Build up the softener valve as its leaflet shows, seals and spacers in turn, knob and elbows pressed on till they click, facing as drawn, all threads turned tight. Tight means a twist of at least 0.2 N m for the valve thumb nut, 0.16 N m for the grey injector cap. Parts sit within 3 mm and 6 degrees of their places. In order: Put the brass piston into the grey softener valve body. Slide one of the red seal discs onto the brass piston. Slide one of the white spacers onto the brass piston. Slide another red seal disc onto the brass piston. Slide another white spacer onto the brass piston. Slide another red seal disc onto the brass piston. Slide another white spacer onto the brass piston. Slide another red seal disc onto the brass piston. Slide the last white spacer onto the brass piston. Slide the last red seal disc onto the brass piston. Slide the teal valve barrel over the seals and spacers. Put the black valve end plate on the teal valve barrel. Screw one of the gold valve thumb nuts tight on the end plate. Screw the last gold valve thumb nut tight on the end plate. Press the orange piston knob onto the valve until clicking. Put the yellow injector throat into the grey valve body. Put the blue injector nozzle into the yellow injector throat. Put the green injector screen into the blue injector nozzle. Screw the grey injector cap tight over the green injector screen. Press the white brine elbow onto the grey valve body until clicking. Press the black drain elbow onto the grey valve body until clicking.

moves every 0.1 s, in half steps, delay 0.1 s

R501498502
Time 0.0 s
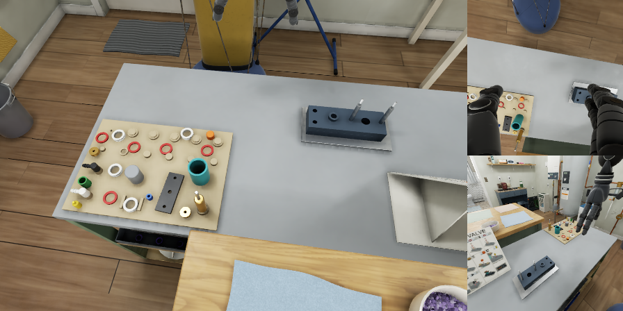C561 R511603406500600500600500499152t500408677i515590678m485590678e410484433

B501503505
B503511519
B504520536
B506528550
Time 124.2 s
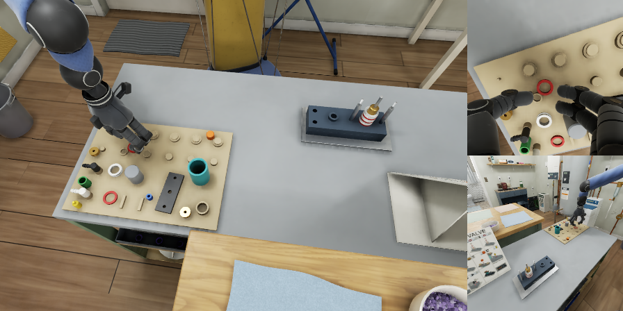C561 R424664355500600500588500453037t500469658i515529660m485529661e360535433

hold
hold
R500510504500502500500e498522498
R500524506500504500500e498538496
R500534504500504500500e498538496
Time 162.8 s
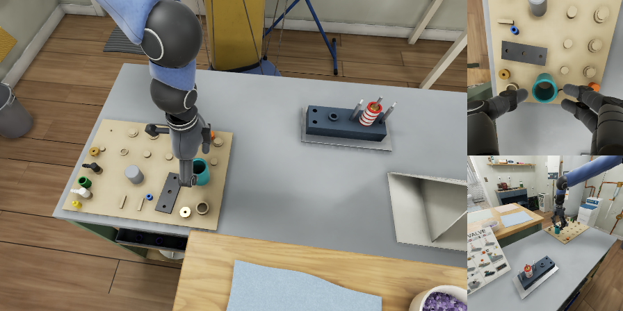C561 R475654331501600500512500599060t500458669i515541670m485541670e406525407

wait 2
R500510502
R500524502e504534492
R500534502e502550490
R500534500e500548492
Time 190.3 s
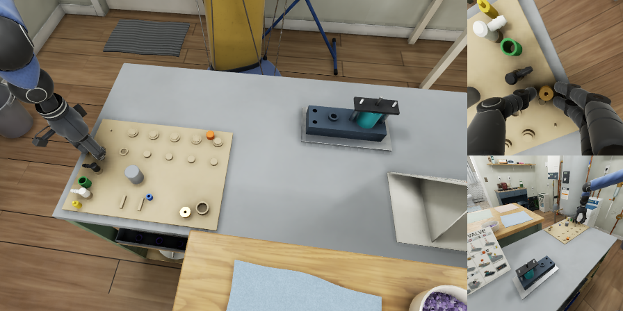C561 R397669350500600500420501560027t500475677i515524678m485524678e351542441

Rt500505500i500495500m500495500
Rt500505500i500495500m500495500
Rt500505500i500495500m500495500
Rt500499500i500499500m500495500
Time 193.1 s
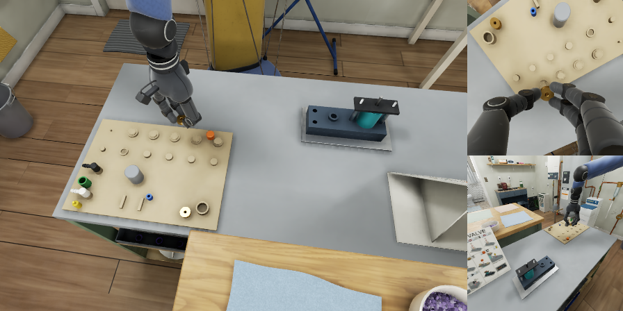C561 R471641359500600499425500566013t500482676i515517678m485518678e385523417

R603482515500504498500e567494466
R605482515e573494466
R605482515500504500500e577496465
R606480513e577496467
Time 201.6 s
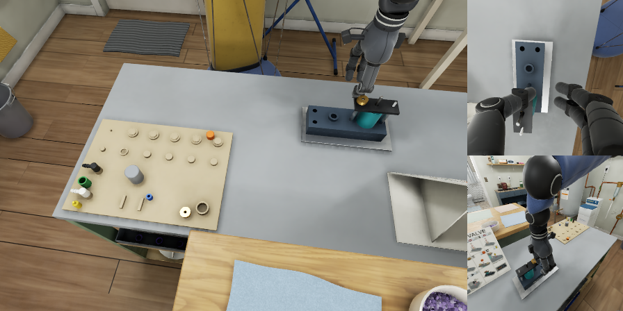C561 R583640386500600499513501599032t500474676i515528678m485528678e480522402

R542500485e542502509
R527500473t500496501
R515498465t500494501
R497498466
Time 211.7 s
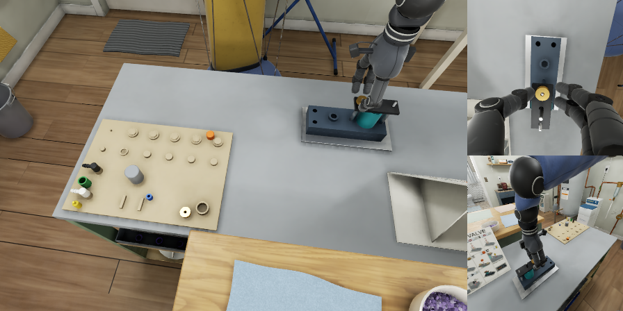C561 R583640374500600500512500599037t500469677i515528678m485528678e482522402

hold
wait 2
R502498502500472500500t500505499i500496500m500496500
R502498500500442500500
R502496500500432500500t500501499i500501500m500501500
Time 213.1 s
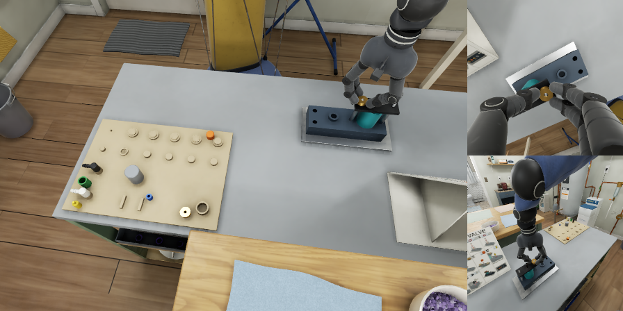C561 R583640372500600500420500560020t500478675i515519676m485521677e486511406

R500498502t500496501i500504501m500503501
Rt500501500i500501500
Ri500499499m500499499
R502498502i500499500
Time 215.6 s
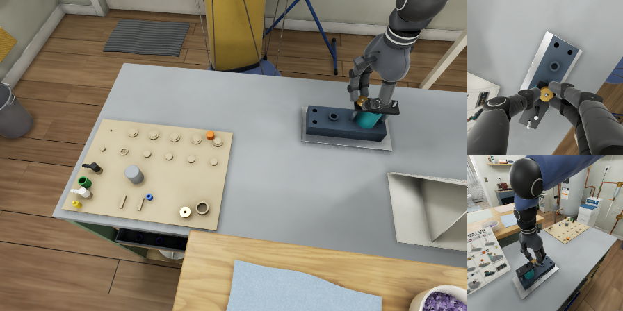C561 R583641372500600500489500599013t500481676i515515678m485518678e483521402

R502496502500542500500t500519492
R502496502500518500500t500517493i500487495m500487495
Rt500514495i500489496m500489496
Rt500516494i500488495m500488496
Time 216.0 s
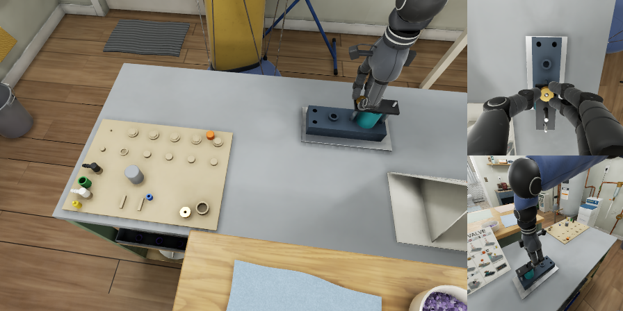C561 R583641372501600500518500598013t500481676i515515678m485518678e482523401

Rt500518492i500486494m500486494
Rt500519491m500485494
R502498502498516500500i500485494e504504500
R502496502500546500500t500519492e508490504
R502496502500566500500
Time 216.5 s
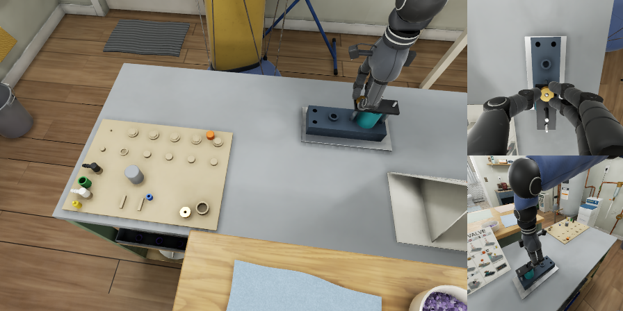C561 R583641372500600500527500596012t500482676i515515678m485518678e482522402

R502496502500570500500e502512498
R502496502500558500500e504500502
R502496502498532500500e508492504
R502496502498512500500e508490504
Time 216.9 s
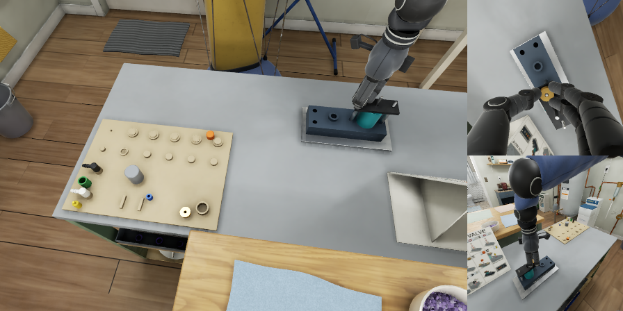C561 R582641372500600500566500575012t500482676i515515678m485518678e482521402

R502496502500504500500
hold
hold
Rt500509496i500492497m500492497
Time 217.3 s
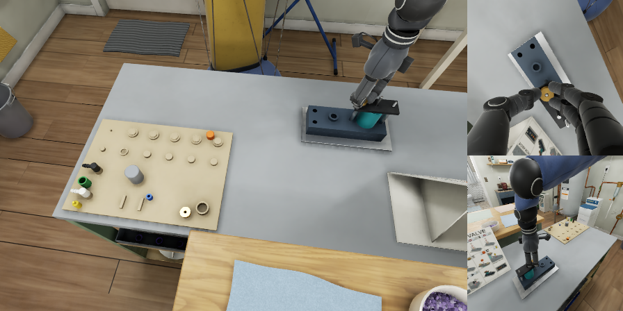C561 R582641372500600500568500573012t500482676i515515678m485518678e482520402

R504496502500494500500t500499500i500499500m500499500
R504496502500464500500t500498500i500501500m500501500
R504496502498430500500t500498500i500503500m500503500
R502498502498414500500t500497500i500504500m500504500e516470511
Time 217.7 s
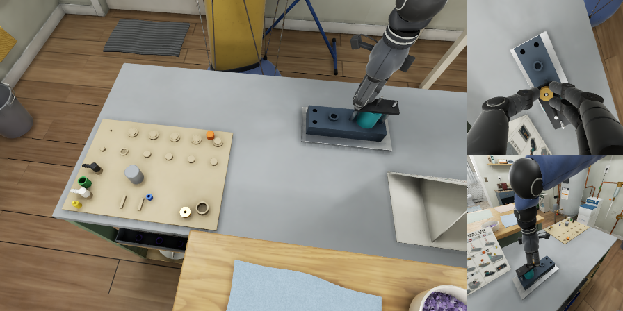C561 R583640372500600500546500589018t500479676i515518679m485519678e484518403

R502498502500412500500t500496500i500506499m500506500
R502498502500414500500t500496500i500506499m500504500
R502498502500414500500t500498500i500504500m500502500
R500496502498412500500e521468515
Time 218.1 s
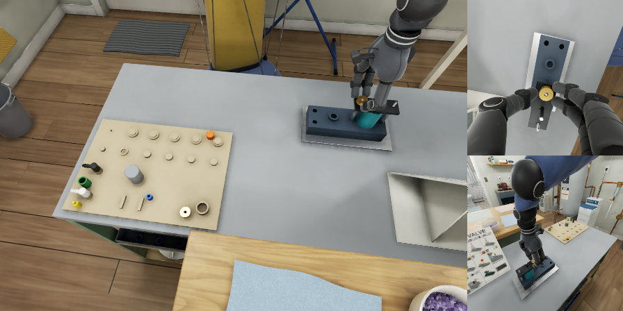C561 R583641372500600500481500598027t500474677i515524678m485524678e487511406

R502496504498412500500
R502496504498412500500
R502496504500418500500
R500496502500450500500
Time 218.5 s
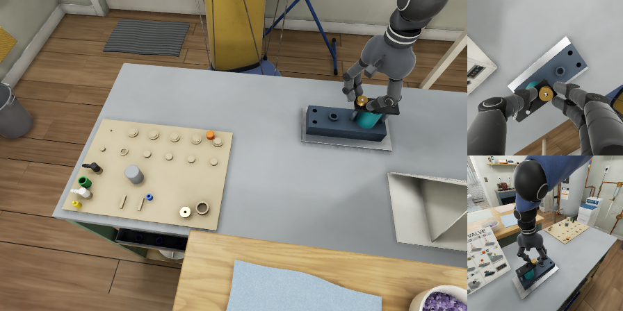C561 R583641373500600500425501566028t500474677i515525678m485524678e491503410

R500498502500484500500
hold
hold
Rt500504500i500496500m500496500
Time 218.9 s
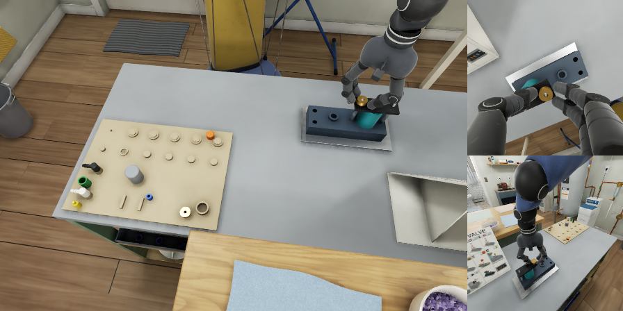C561 R583641372500600500420501560027t500474677i515525678m485524678e491502410

Rt500505500i500495500
Rt500505500i500495500m500495500
Rt500505500i500495500m500495500
Rt500499500i500495500m500495500
Rt500499500i500495500m500501500
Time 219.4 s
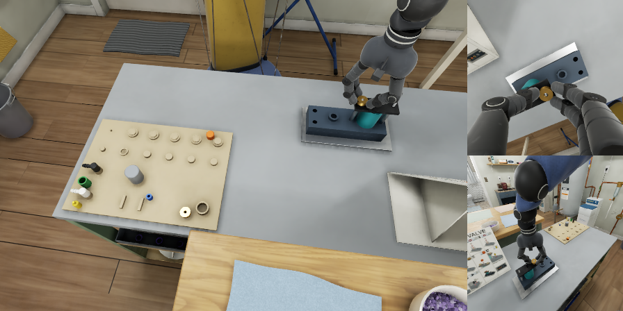C561 R583641372500600500420501560018t500479677i515519678m485519678e491502410

Ri500495500m500501500
Rt500502500i500499500m500499500
Rt500509497i500495498m500492498
Rt500515494i500490495m500488496
R502498502500506500500t500513495i500491496
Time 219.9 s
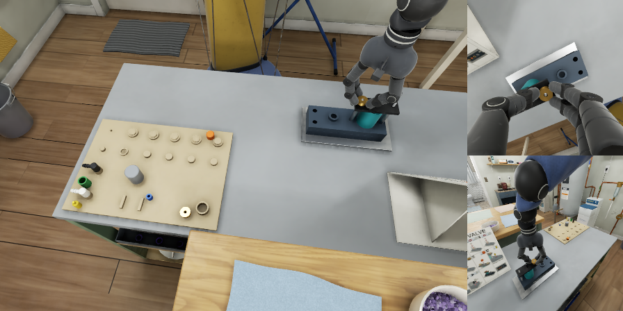C561 R583641372500600500420501560014t500480676i515515678m485518678e491502410

R502498502500542500500t500514495i500490496m500489496e483542481
R500496502500578500500
R498496502500562500500t500514494i500489496m500489496
R500496502t500515494m500488496
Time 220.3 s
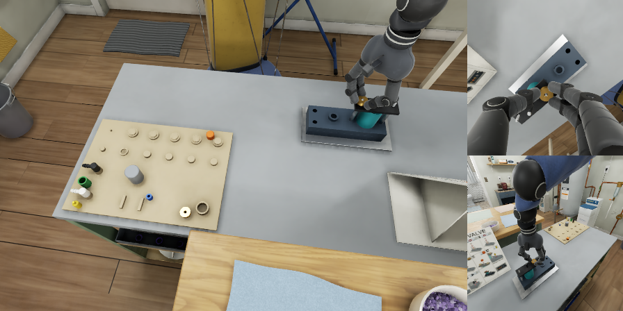C561 R583641372501600500449500586013t500480676i515514677m485518678e487509407

Rt500517493i500489496m500486495
Rt500519492i500488495m500484494
hold
hold
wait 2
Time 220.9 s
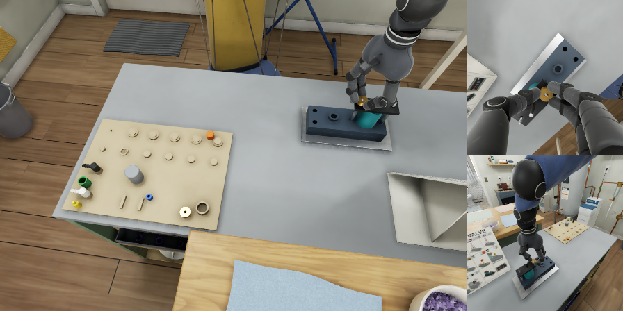C561 R583641372500600500450500587012t500481676i515514677m485517678e487509407

hold
R500494502500546500500
R500494502500584500500
R500496502500564500500
hold
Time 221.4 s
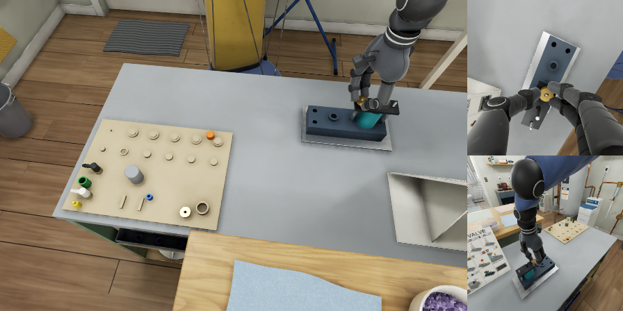C561 R583641372500600500487500599013t500481676i515513677m485518678e485515404

hold
hold
R502496504500546500500
R500496504500584500500e492534488
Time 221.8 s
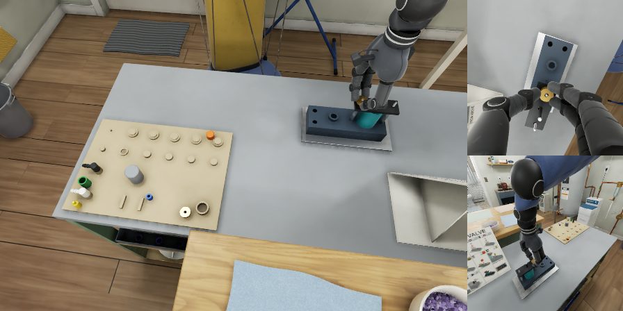C561 R582641372500600500502500600012t500481676i515512677m485519678e484516404

R502496502500564500500i500490496m500481493
R506496502498526500500t500518492m500476491
hold
Ri500495497m500475490
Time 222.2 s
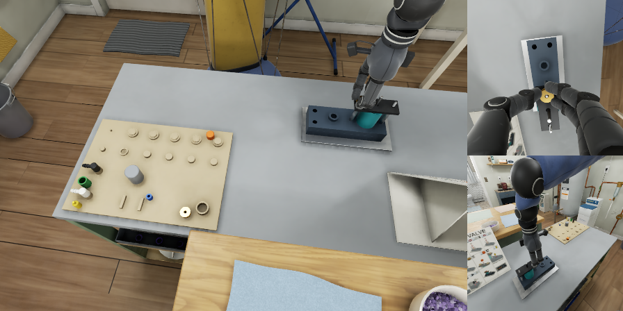C561 R582640372500600499530500596010t500482676i515508676m485521679e482519403

Rt500514494i500496498m500480492
R508496502500498500500t500505498i500499499m500492498
R508496502500494500500t500499500i500501500m500501500
Rt500498500i500502500m500502500
Rt500497500i500503500m500503500
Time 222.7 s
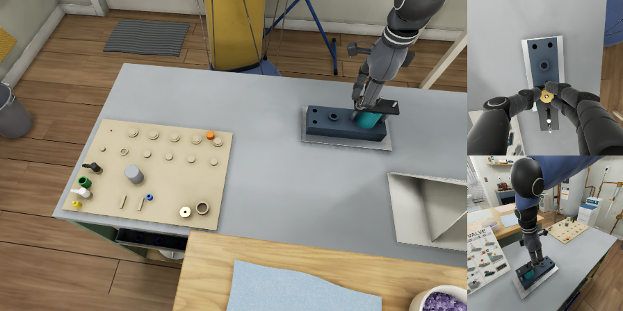C561 R582640372500600500527500596013t500481676i515510676m485523679e483519403

R508490502t500496500i500504500m500504500
R506478502t500491500i500516501m500507500
R500460500500498500500t500493500i500519501m500506499
R490450494500496500500i500519501m500501499
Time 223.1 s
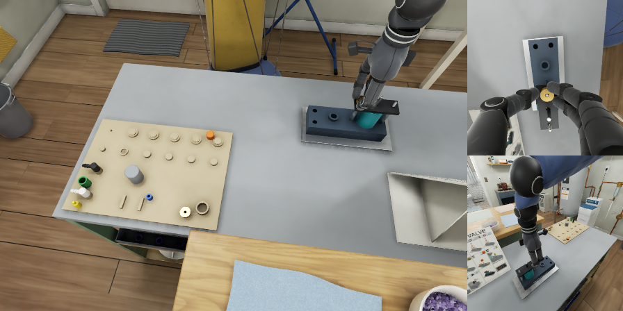C561 R582637372500600500527500596026t500474676i515518677m485528679e482516403

R467452483500494500500i500507501
R447460472500490500500i500500501
R429480462500488500500t500500501m500498500e450484498
R419498457500486500500e446492496
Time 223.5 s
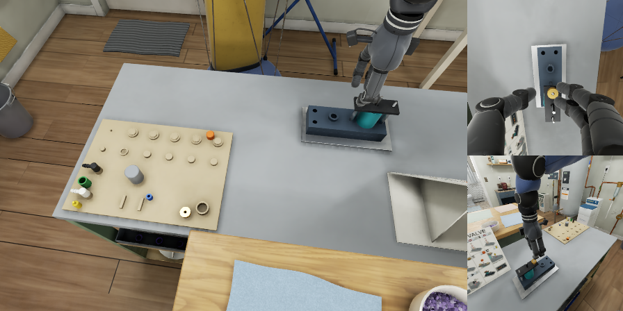C561 R574629367501600500521500598034t500472676i515529678m485528678e472510403

R414508453500484500500e444500494
R414514453500484500500i500499500
R414516453500484500500
R412516453498484502500
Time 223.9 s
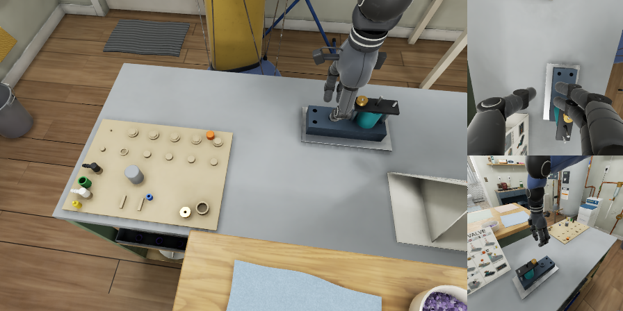C561 R555631356501600500509500600033t500472677i515527678m485527678e459510402

R412516453498484502500
R412516453500484500500e456506499
R412516451500484500500
R414514451498484502500
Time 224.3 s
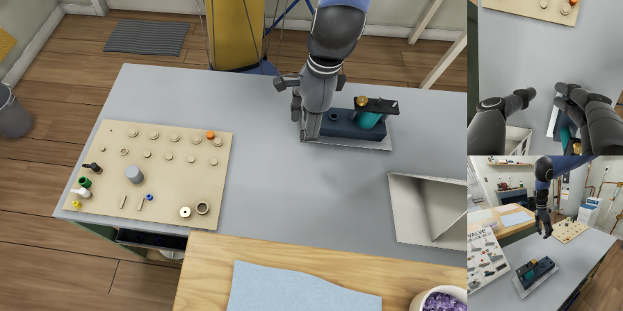C561 R535636344501600500497500600033t500472677i515527678m485527678e447511402

R414514451498486500500e456524495
R414514453498486500500e450538494
R410516451498484500500
R412516453500484502500
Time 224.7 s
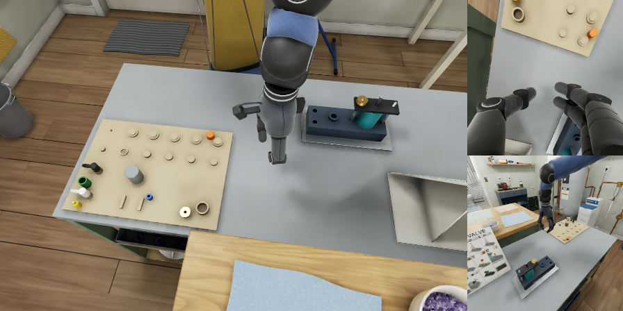C561 R516640333501600500485500599033t500472677i515527678m485527678e436516402

R414514453500484502500e466534497
R414514453498484500500e462542495
R412516453498484500500
R412514451498484502500e480532497
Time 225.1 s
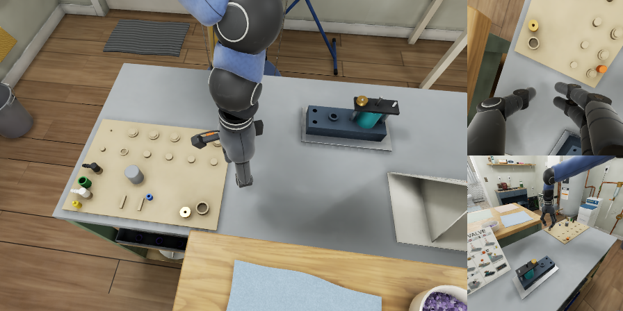C561 R496644321501600500472500596033t500472677i515527678m485527678e428521401

R414514453498484502500e482542495
R414518455498486502500
R423524458498488500500
R435528464498488500500e500542492
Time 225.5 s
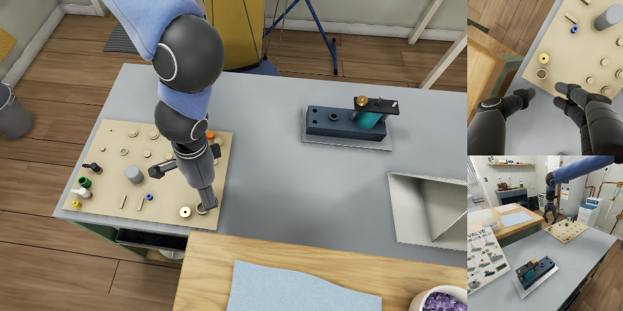C561 R477648310501600500462500592033t500472677i515527678m485527678e423528401

R453536476498490502500e504554490
R471538485e510550490
R488528494
R498516502
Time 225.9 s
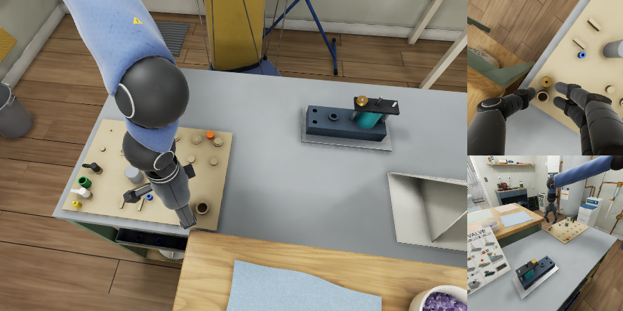C561 R468657304501600500456500590033t500472677i515527678m485527678e423535400

R500506504
hold
R502500502502498500500t500499500
hold
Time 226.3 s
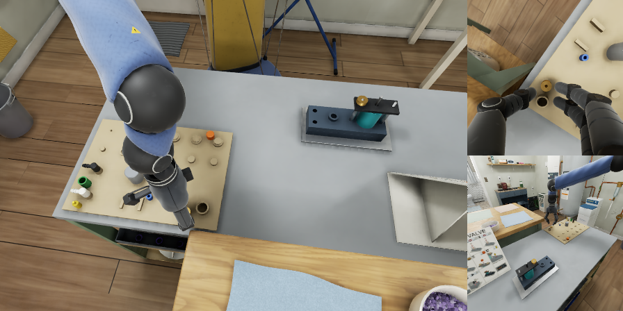C561 R468658304501600499456502590032t500472677i515527678m485527678e421536400

R504498502t500498499
hold
hold
hold
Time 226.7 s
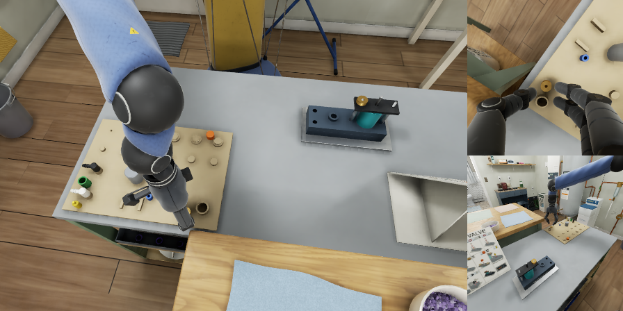C561 R468658305501600499456502590031t500473676i515527678m485527678e421536400

R504510502
R504526502t500497501
R504542504t500496501
R504544502
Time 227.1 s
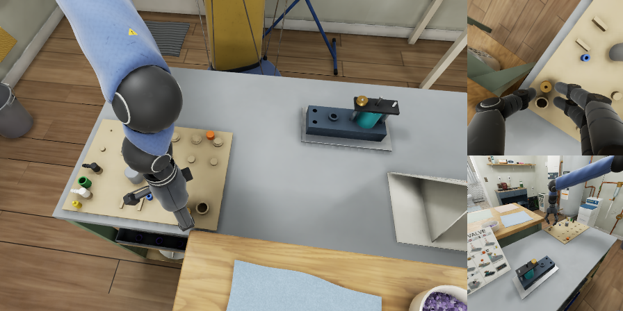C561 R467662305502600498456502590033t500472676i515527678m485527678e421539400

R506532502
R506520502502500502500
hold
hold
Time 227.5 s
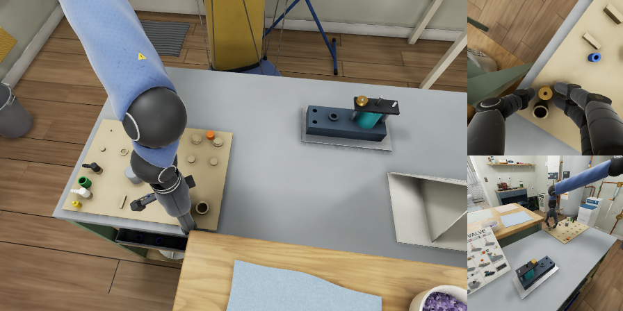C561 R467669305502600498456502590034t500471677i515527678m485527678e421542399

Rt500499500
hold
Rt500503500i500496500m500496500
Rt500505500i500495500m500495500
R504498502t500505500i500495500m500495500
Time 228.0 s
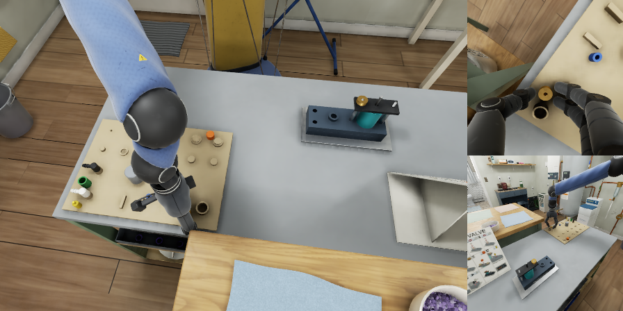C561 R468669305501600499456502590028t500473677i515524678m485524678e422543399

Rt500505500i500495500m500495500
Rt500505500i500495500m500495500
Rt500505500i500495500m500495500
Rt500505500i500495500m500495500
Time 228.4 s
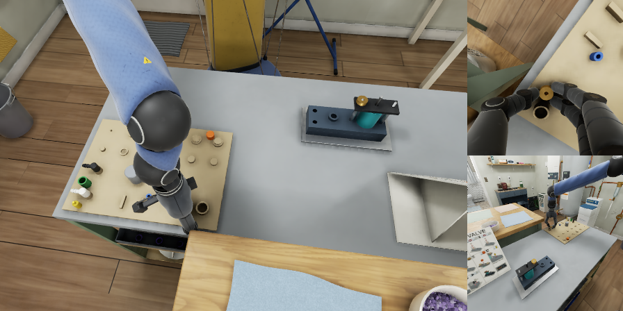C561 R468669305501600500456501590018t500479677i515520678m485519678e423543399

Rt500499500i500499500m500495500
Rm500495500
Rt500506497i500495498m500496498
Rt500513495i500491497m500494497
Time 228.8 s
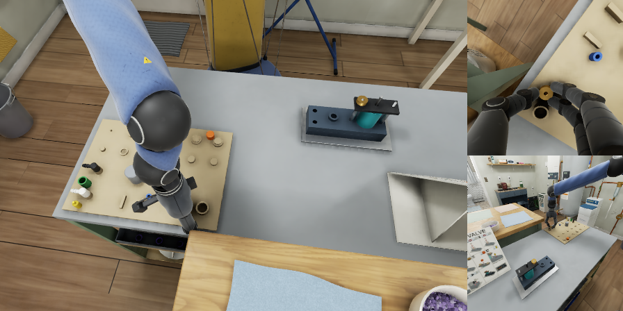C561 R468669305501600500456501590016t500478677i515519678m485515679e423543399

Rt500514495
Rt500512496
R502492502t500510497m500493497
R502484502
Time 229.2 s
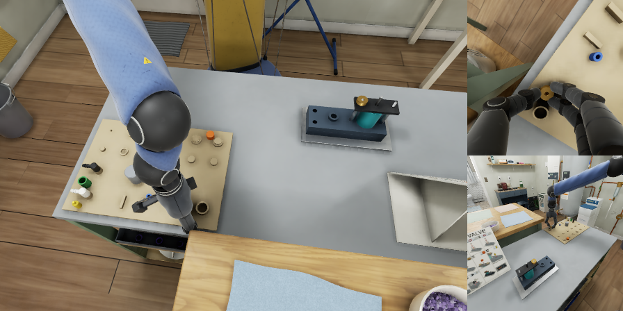C561 R468669305501600500456501590014t500481676i515518678m485516678e424543399

R504470504i500491497
R508458508
R525450515
R543448523
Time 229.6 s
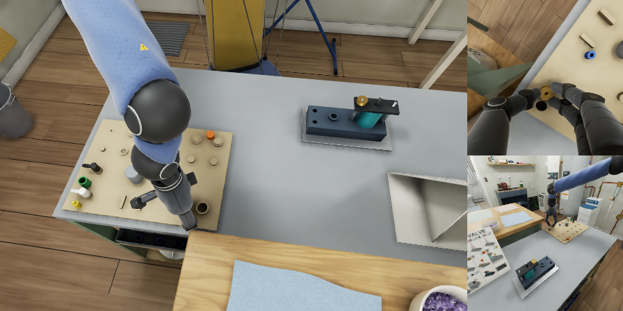C561 R470662306501600499456501590014t500481676i515518678m485516678e422538400

R565456532
R579464537
R587470541
R591472543500498500500e540488493
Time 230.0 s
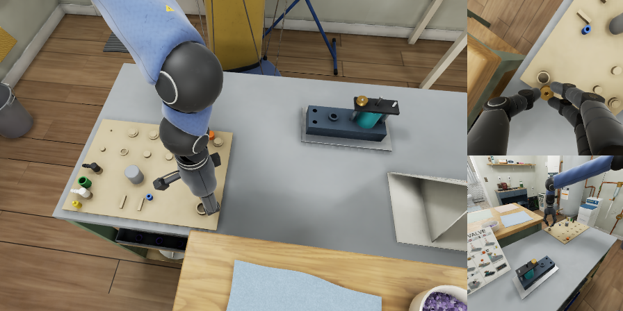C561 R486654314501600499456501590014t500481676i515518678m485516678e425533400

R592474545e544488493
R594474545e546492493
R592474545t500511496e546494493
R594474545
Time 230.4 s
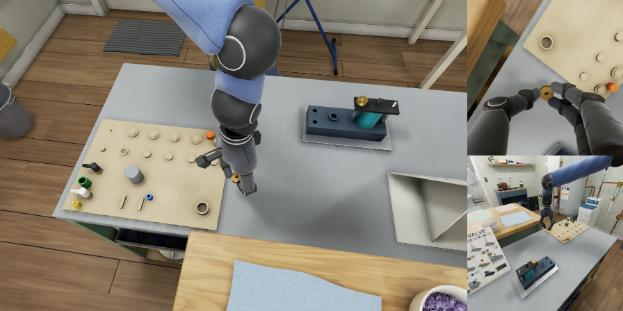C561 R506649323500600499455501589014t500481676i515518678m485516678e433529399

R592476545502498500500
R594476545
R591474543
R592472545
